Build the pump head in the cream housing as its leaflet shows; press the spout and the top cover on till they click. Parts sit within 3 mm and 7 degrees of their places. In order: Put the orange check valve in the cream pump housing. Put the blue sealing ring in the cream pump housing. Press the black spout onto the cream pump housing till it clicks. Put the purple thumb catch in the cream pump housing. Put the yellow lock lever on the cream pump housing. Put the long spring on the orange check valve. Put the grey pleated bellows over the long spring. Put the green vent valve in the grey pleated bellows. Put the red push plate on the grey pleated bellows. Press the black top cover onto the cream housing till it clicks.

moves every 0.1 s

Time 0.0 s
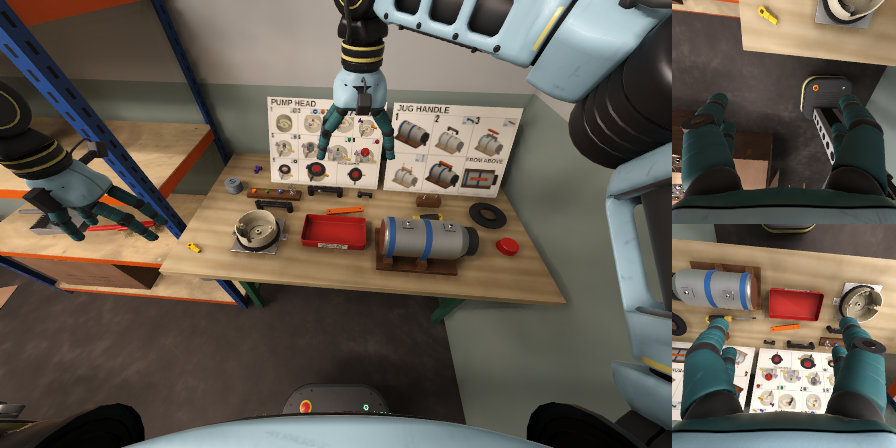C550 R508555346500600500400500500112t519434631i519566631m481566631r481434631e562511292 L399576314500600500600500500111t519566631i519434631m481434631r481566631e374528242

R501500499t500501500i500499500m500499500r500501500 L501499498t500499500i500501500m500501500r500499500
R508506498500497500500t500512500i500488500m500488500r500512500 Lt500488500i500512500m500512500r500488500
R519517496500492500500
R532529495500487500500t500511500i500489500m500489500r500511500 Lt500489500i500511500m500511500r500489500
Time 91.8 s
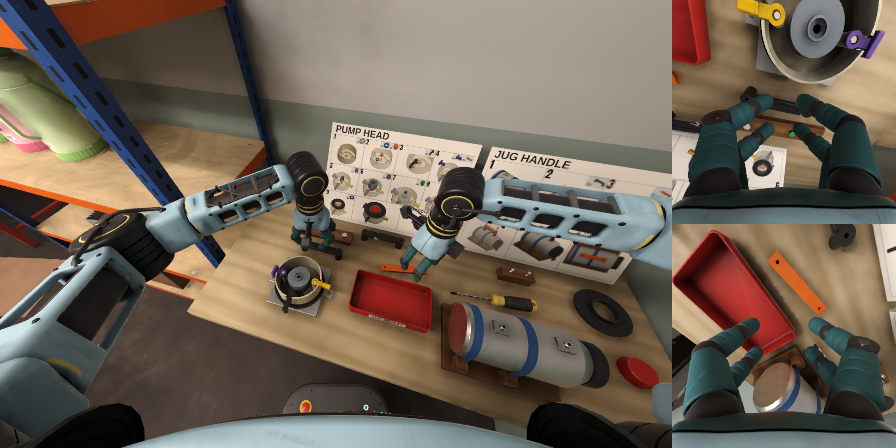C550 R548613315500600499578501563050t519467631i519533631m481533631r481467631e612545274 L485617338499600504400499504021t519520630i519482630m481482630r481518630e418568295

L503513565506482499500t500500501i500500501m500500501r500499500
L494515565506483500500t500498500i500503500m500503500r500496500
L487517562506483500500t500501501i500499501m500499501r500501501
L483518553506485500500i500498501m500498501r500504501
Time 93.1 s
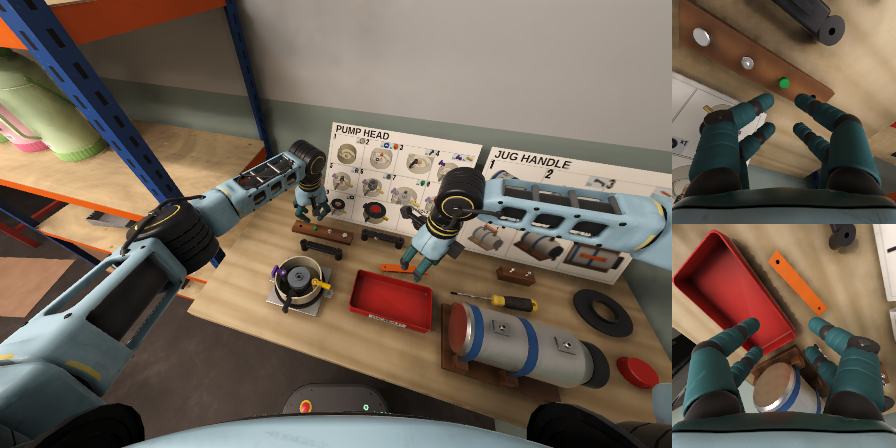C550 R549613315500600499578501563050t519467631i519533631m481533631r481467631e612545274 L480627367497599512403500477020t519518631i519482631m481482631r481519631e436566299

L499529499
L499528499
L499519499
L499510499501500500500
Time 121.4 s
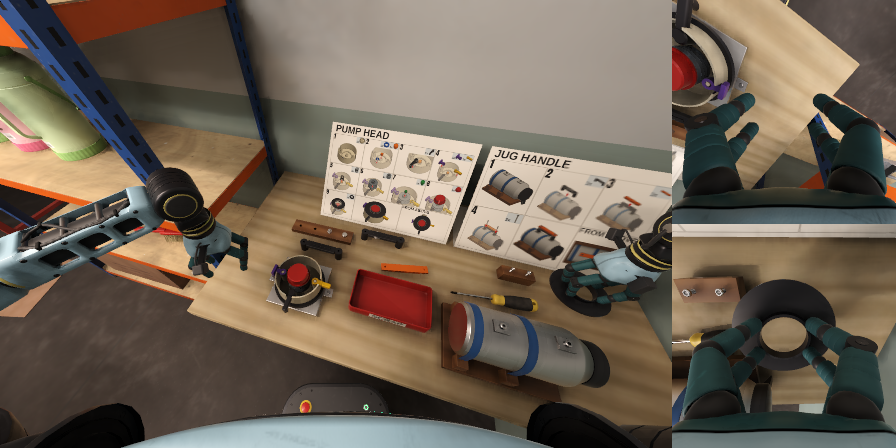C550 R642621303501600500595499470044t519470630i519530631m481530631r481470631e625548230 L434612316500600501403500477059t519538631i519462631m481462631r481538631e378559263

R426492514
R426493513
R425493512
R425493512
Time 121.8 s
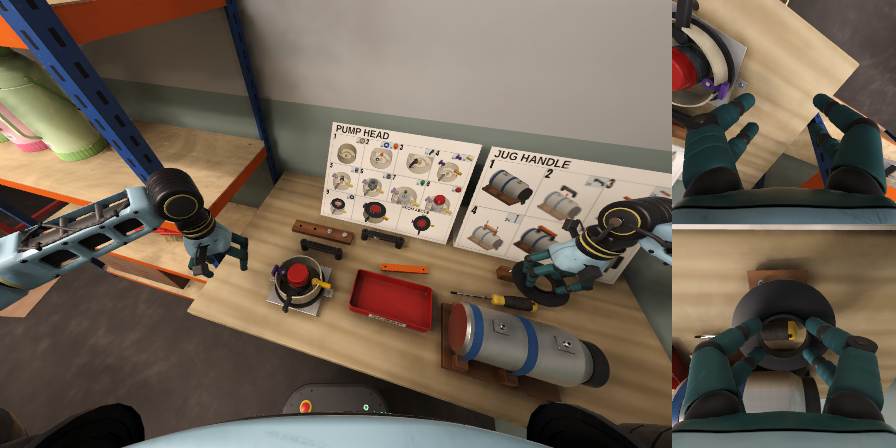C550 R622619308501600500595499470044t519470630i519530631m481530631r481470631e626548233 L434612316500600501403500477059t519538631i519462631m481462631r481538631e378559263

R425493511
R425493510
R425493509
R425493508e493496542
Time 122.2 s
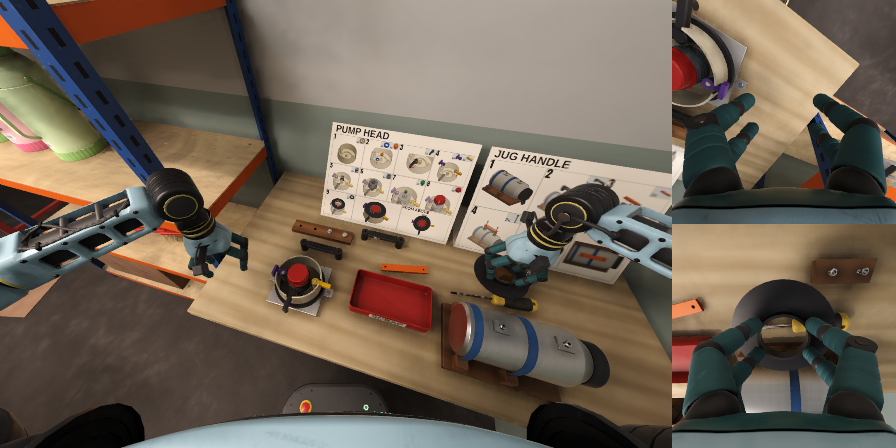C550 R596617312501600500595499470044t519470630i519530631m481530631r481470631e625547243 L434612316500600501403500477059t519538631i519462631m481462631r481538631e378559263

R425493507e490495546
R425493507e486493549 Le500498501
R425493506e482494552
R426493505e477494553
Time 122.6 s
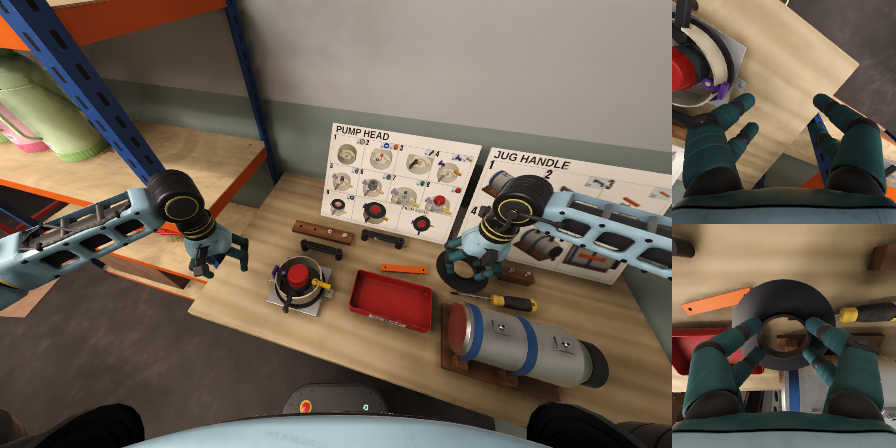C550 R573615315501600500595499470044t519470630i519530631m481530631r481470631e621546258 L434613316500600501403500477059t519538631i519462631m481462631r481538631e378559263

R426493504
R426493503
R425493503
R425493502
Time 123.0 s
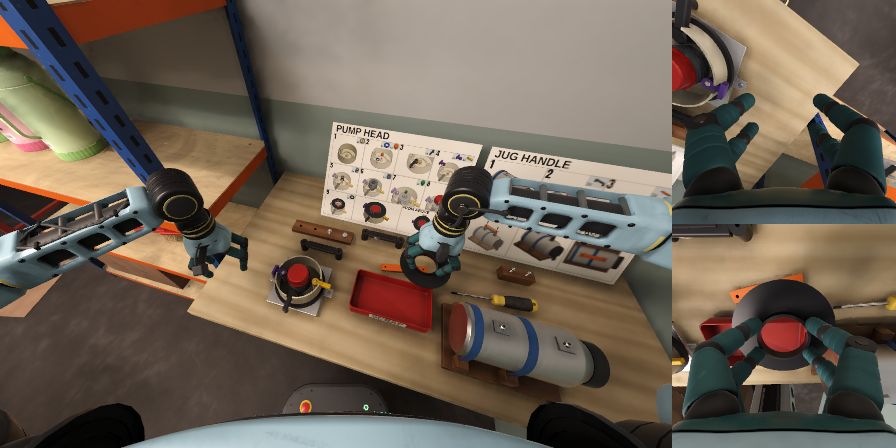C550 R550613317501600500595499470044t519470630i519530631m481530631r481470631e612544275 L434612316500600501403500477059t519538631i519462631m481462631r481538631e378558263

R425493501
R425493501e448495545
R425493500
R426493499
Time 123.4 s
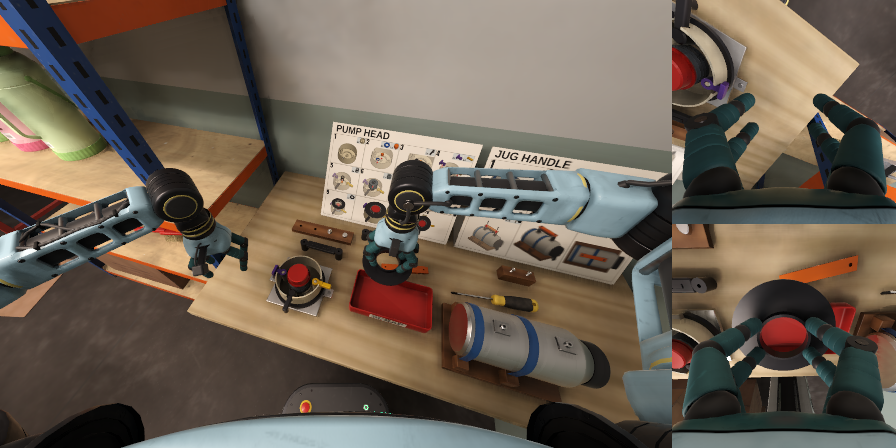C550 R527610317501600499595499470044t519470630i519530631m481530631r481470631e596543290 L434612316500600501403500477059t519538631i519462631m481462631r481538631e378558263

R426493498
R426493497
R425493497
R426494496
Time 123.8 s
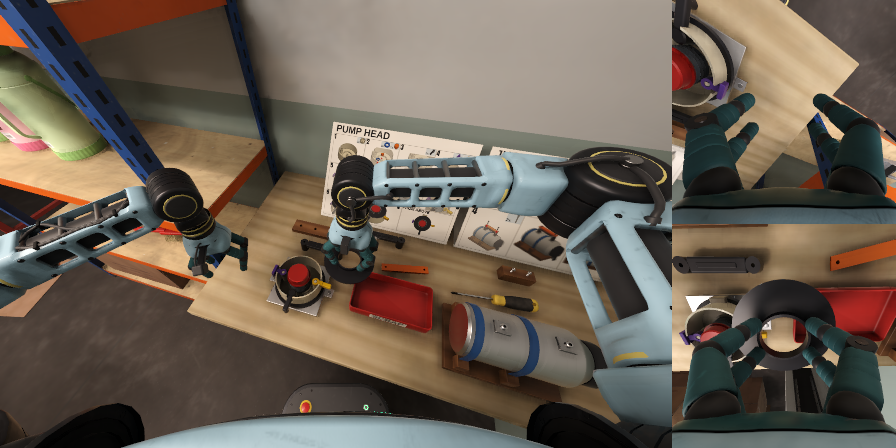C550 R503608317501600499595499470044t519470630i519530631m481530631r481470631e576543299 L434612316500600501403500477059t519538631i519462631m481462631r481538631e378558263

R426497495
R429502494
R440511495
R454518496
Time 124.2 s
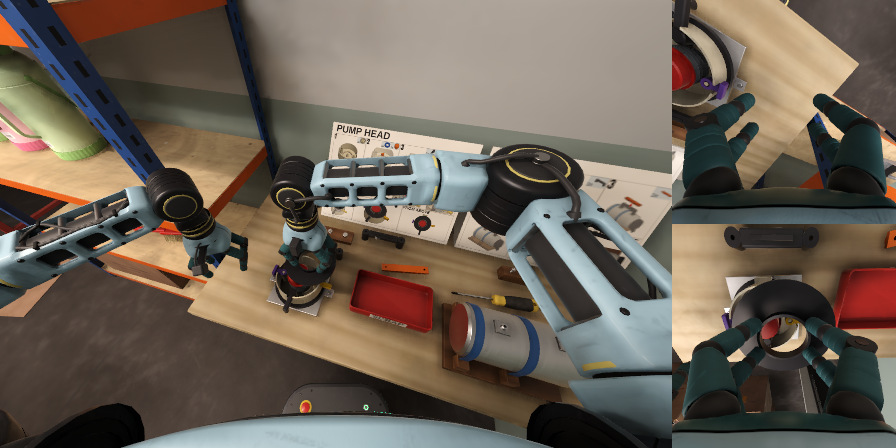C550 R481609316501600499595498470044t519470630i519530631m481530631r481470631e555544302 L434612316500600501403500477059t519538631i519462631m481462631r481538631e379558263

R473517497
R487511498
hold
hold
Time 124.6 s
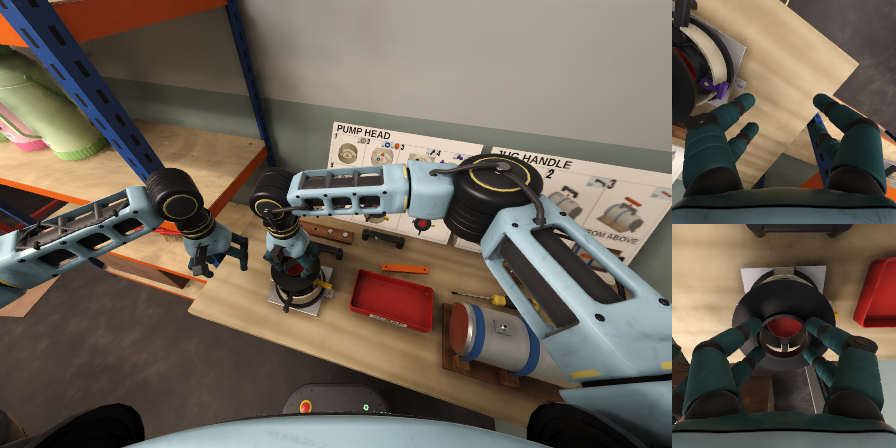C550 R474613316501600499595499470044t519470630i519530631m481530631r481470631e548547301 L434612316500600501403500477059t519538631i519462631m481462631r481538631e379558263

hold
hold
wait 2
R503500499
hold
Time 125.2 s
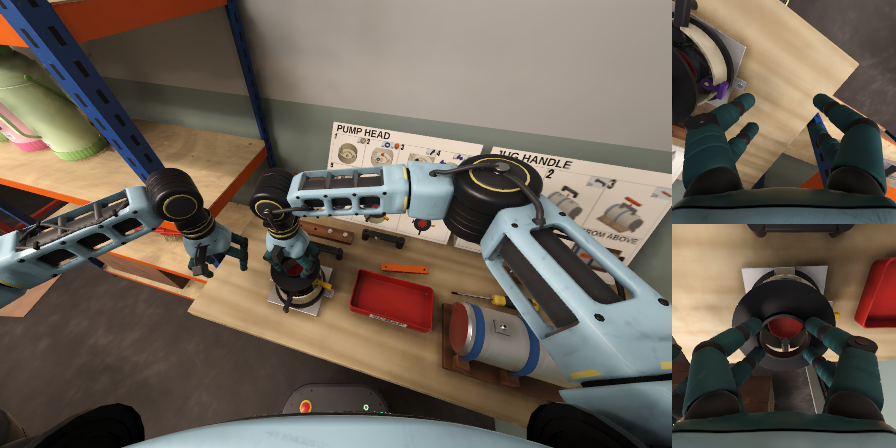C550 R474613316500600500595500470044t519470630i519530631m481530631r481470631e549547301 L434612316500600501403500477059t519538631i519462631m481462631r481538631e379558263

hold
hold
hold
R502504499
R502510499
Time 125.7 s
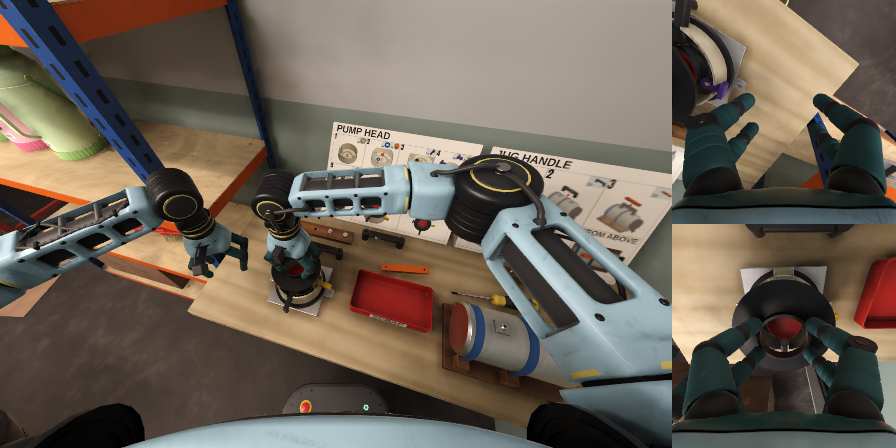C550 R475614316500600500595500470044t519470630i519530631m481530631r481470631e549547301 L434612316500600501403500477059t519538631i519462631m481462631r481538631e379558263

R503515499
R502516499
R502514499
R501512499
